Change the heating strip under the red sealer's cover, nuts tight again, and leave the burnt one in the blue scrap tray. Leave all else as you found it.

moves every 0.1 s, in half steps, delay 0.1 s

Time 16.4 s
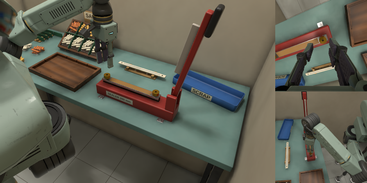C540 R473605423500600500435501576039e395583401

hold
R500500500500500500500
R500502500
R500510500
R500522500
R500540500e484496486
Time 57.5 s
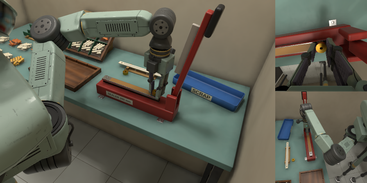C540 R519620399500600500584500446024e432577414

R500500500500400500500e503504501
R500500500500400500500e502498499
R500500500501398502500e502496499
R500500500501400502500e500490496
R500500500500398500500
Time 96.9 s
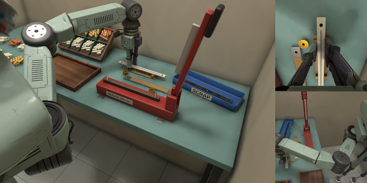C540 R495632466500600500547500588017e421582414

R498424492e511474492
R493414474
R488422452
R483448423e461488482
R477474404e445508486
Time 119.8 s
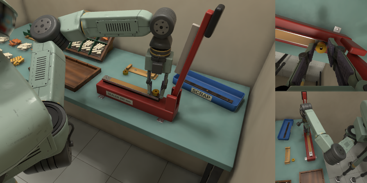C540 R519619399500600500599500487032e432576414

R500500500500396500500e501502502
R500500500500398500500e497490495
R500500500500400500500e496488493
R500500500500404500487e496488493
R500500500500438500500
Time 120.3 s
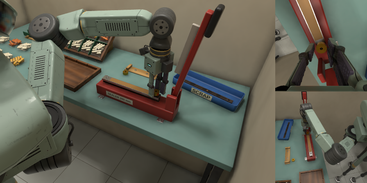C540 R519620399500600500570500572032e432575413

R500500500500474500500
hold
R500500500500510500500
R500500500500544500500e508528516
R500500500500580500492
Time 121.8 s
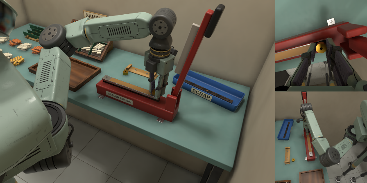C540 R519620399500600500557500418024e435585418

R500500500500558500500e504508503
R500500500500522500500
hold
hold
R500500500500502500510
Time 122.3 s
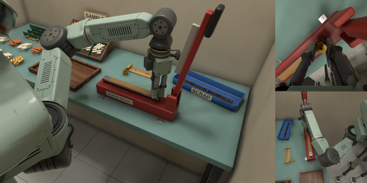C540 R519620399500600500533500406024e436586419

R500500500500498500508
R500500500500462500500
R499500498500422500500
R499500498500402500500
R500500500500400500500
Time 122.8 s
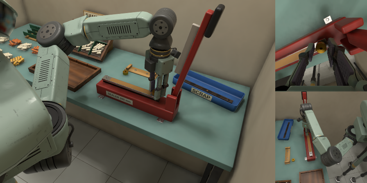C540 R519620399500600500564500423032e434583417

R501500502500398500500e492478489
R500498500500400500500e497496499
R500500500500400500500e499502503
R500500500502396499500e501502502
R500500500500396500500e499498498
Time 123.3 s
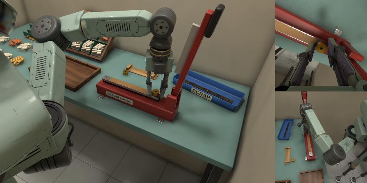C540 R519620399500600500599500516032e432577414

R500500500500398500500e498496496
R500500500500396500500e497490495
R500500500500406500487
R500500500500436500500
R500500500500472500500
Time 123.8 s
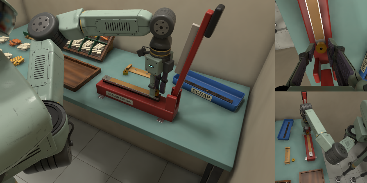C540 R519620399500600500559500581029e431574413

R500500500500496500500
R500500500500510500500
R500500500500544500500e508528516
R500500500500580500492
R500500500500598500500
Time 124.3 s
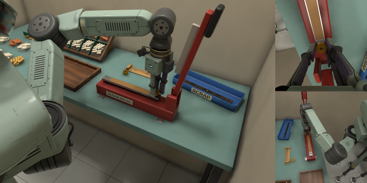C540 R519620399500600500570500571024e431575413

R500500500500602500500
R500500500500600500500
R500500500500602500500e510524511
R500500500498600501500e505510504
R500500500498602501500e500500500
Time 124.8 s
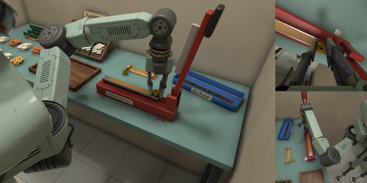C540 R519620399500600501599500487024e435585418

R500500500498602501500e501504502
R500500500500600500500e500500500
R499500498500600500500e499496498
R499500498500592500510e499496498
R499500498500564500508
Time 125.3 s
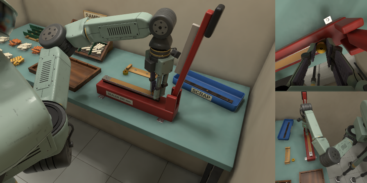C540 R519620399500600500550500414024e435585418

R500500500500522500500
R501500502500466500500
R500500500500422500500
R499500498500402500500
R500500500500396500500e484458479
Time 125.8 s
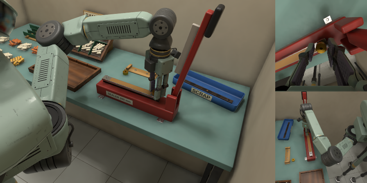C540 R519620399500600500564500423032e434582417

R500500500500398500500e493480490
R500498500500398500500e497500499
R500500500500398500500e499498498
R500500500500398500500e501504502
R500500500500398500500e500500500
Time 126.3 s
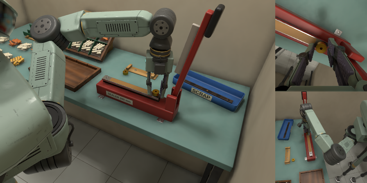C540 R519620399500600500600500507032e432577414

R500500500500400500500e500500500
R500500500500396500500e495484491
R500500500500404500487
R500500500500436500500
R500498500500474500500
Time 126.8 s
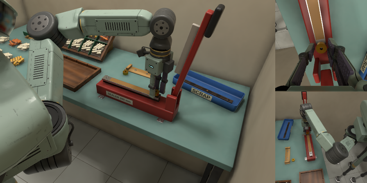C540 R519620399500600500558500581031e431573412

R500500500500496500500
R500500500500510500500
R500500500500544500500
R500500500500580500492
R500500500500598500500e516554530
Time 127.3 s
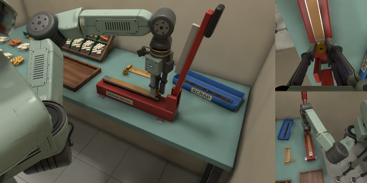C540 R519620399500600500570500572024e431573412

R500500500500602500500
R500500500500602500500
R500500500500602500500e509528513
R500500500498600501500e505514506
R500500500498600501500e501504502
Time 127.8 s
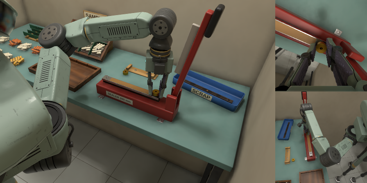C540 R519620399500600500599500487024e435585418

R500500500500600500500e501504502
R500500500500602500500e496494497
R500500500500600500500e501504502
R500500500500594500500e499498498
R500500500500560500500e495490496
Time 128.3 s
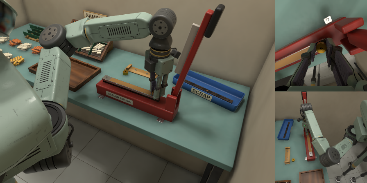C540 R519620399500600500550500414024e435585418

R500500500500524500500
hold
hold
R500500500500502500510
R500500500500496500508
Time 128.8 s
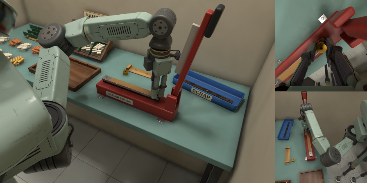C540 R519620399500600500533500406024e435584418

R500500500500462500500
R500500500500422500500
R500500500500402500500
R500500500500398500500e492478489
R500500500500398500500e495492496
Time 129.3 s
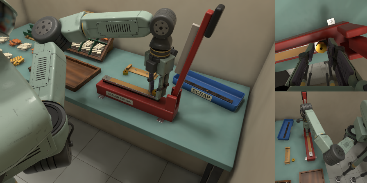C540 R519620399500600500578501437032e433578415

R500500500500400500500e500500500
R500500500500396500500e501504502
R500500500500396500500e500500500
R500500500500398500500e501504502
R500498500502398499500e497490495
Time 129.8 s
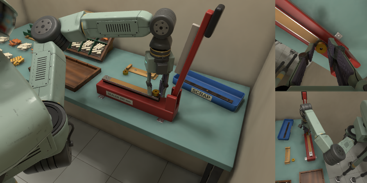C540 R519620399500600500597500525032e432577414

R502500499500400500500e494478488
R500500500500404500487e496486493
R500500500500436500500
R500500500500474500500
R500500500500496500500
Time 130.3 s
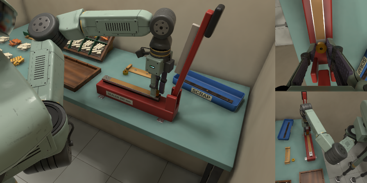C540 R519620399500600500555500584025e431575413

R500500500500510500500e503510505
R500500500500544500492e508528516
R500500500500580500500
R500500500500598500500
R500500500500600500500
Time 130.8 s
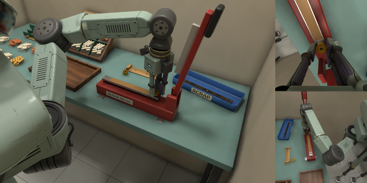C540 R519620399500600500582500557024e433579415

R500500500500600500500e512532514
R500500500498600501500e506518508
R500500500498602501500e499498498
R502500499498600501500e501502502
R499500498500600500500e500500500
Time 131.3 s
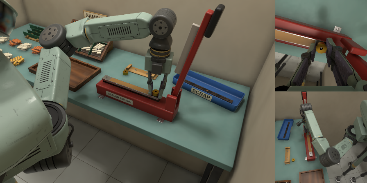C540 R519620399500600500595500468024e435585418

R499500498500600500500e500500500
R499500498500600500500e498494496
R499500498498596501510
R499500498498564501508e504506503
R499500498500522500500e495490496
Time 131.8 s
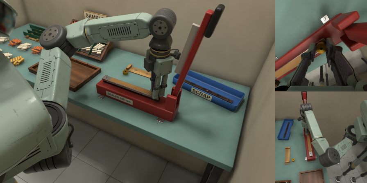C540 R519620399500600500537500407026e435586418

R500500500500466500500
R500500500500422500500
R500500500500402500500
R500498500500398500500e488462481
R500500500500400500500e496494497
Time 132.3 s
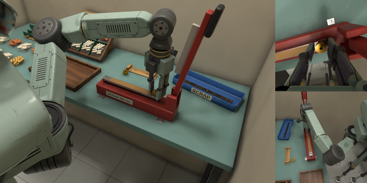C540 R519620399500600500577500437032e433578415

R501500502500396500500e496496497
R500500500500398500500e500500500
R498498501500400500500e499496498
R500502500500398500500e500500500
R500502500500396500500e501504502
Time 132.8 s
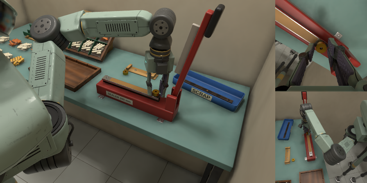C540 R519620399500600500597500524032e432577414

R499500498500396500500e499498498
R500498500500406500487
R500500500500436500500
R500500500500474500500
R500500500500496500500
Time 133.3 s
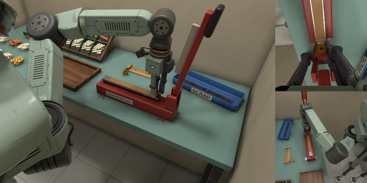C540 R519620399500600500555500584025e431573412

R500500500500510500500
R500500500500544500492e508528516
R500500500500580500500
R500500500500598500500
R500500500500602500500
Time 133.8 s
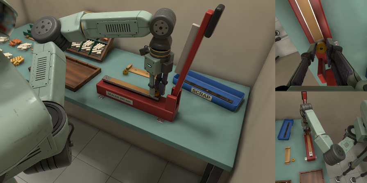C540 R519620399500600500582500557024e432578414

R500500500500602500500
R500500500500600500500e507520510
R500500500498600501500e505510504
R500500500498600501500e500500500
R500500500500602500500e504506503
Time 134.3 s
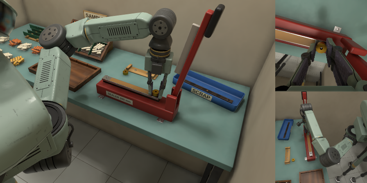C540 R519620399500600500595500469024e435585418

R500500500500602500500e500500500
R500500500500600500500e499496498
R500500500500594500500e499496498
R499500498500562500500
R499500498500524500500
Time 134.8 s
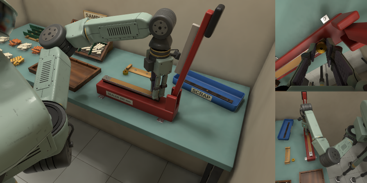C540 R519620399500600500537500407024e435585418

hold
hold
R499500498500502500510
R499500498500496500508
R500500500500462500500
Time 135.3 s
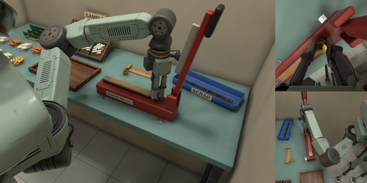C540 R519620399500600500532500405028e435586418

R501500502500422500500
R500500500500402500500
R500500500500398500500e487458480
R500500500500398500500e494480489
R500500500500398500500e499498498
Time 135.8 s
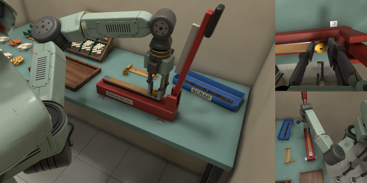C540 R519620399500600500588500453032e432577414

R500500500500398500500e499498498
R500500500500396500500e501504502
R500500500500398500500e498502501
R500500500500400500500e501504502
R500498500500398500500
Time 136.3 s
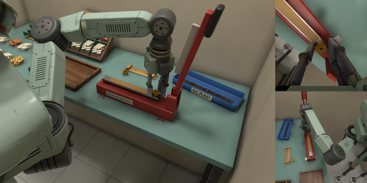C540 R519620399500600500591500542032e432577414

R500500500500404500487e491468482
R500500500500436500500
R500500500500474500500
R500500500500496500500
R500500500500510500500
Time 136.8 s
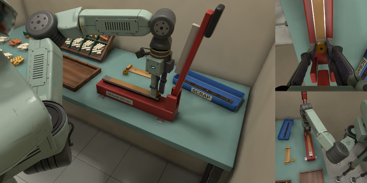C540 R519620399500600500554500584025e431572411

R500500500500544500500
R500500500500580500492
R500500500500596500500
R500500500500602500500e517554527
R500500500500602500500
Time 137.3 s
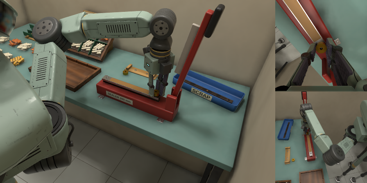C540 R519620399500600500591500542024e433578415

R500500500500602500500e512532514
R500500500498602501500e505514506
R500500500498602501500e497496499
R500500500500602500500e501502502
R500500500500600500500e497498499
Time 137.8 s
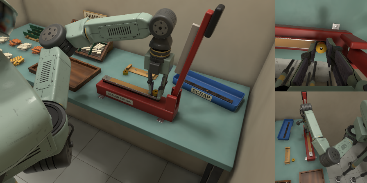C540 R519620399500600500588500452024e435585418

R500500500498600501500e500500500
R500500500498596501510e498494496
R500500500500564500508
R499500498500522500500
R499500498500466500500
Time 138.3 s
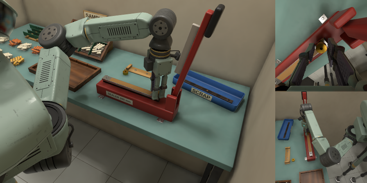C540 R519620399500600500533500406032e435585418

R500500500500422500500
R500498500500402500500
R500498500500398500500e489466483
R500500500500398500500e493482490
R500502500500398500500e498500501
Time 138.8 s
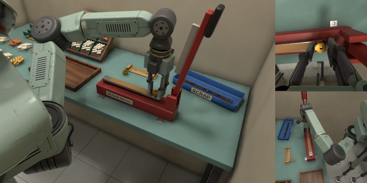C540 R519620399500600500588500452032e432577414

R500500500500398500500e498502501
R500500500500398500500e500500500
R500500500500398500500e501504502
R500500500500396500500e499498498
R500500500500398500500
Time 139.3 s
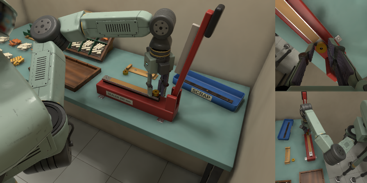C540 R519620399500600500591500542032e432577414

R500500500500406500482e496486493
R500500500500436500500e502504504
R501500502500474500500
R500500500
R500498500500508500500
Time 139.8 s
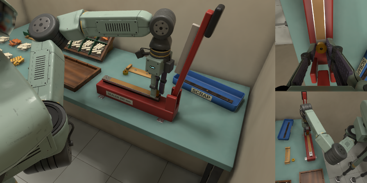C540 R519620399500600500554500584025e431575413

R500498500500540500500
R500500500500570500500e512536519
R500500500500584500500
R500500500500586500500
R500500500500588500500
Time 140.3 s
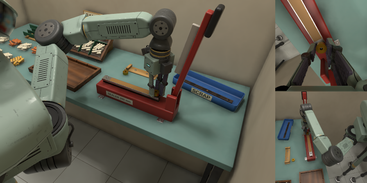C540 R519620399500600500588500548024e433581416

R500500500500586500500e506516508
R500500500500586500500e502508504
R500500500500584500500e496494497
R500500500500580500500
R500500500500570500500e505510504
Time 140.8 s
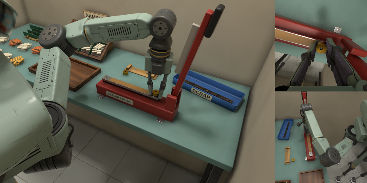C540 R519620399500600500596500472024e435585418

R500500500498556501500e501502502
R500500500498542501500e495486494
R499500498500524500500
hold
R500498500500504500500
